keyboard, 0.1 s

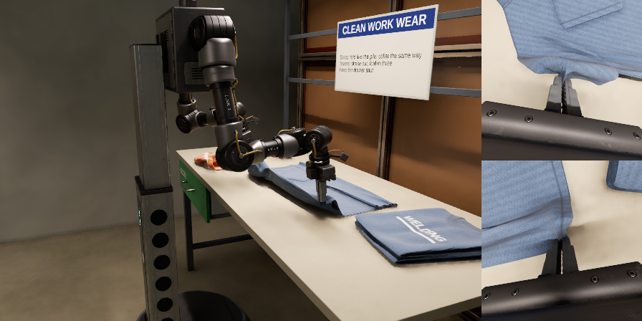R 270 446 1240, 10 99 3, 36 0 -93, 5. L 40 399 1676, 32 94 12, 35 0 -94, 4. Base. Camera 1340, 0 24 97, 100 1 0

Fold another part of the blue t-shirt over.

R> d5 r2 w2 L> d12 r6 w5
